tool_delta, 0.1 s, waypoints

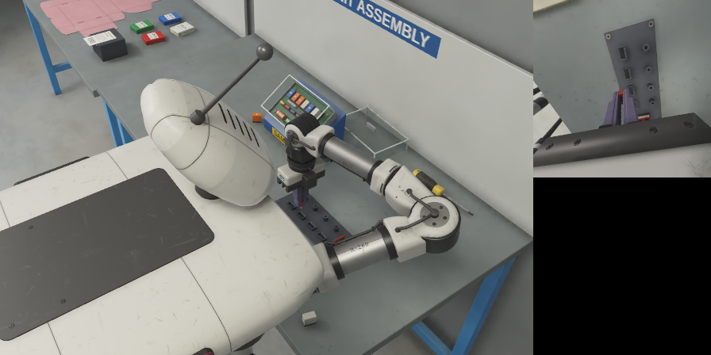R 73 955 948, 1 100 -1, 85 0 53, 6. Base. Camera 1044, -1 68 74, 100 1 0

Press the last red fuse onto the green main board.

R542491496500501501494 B499500500
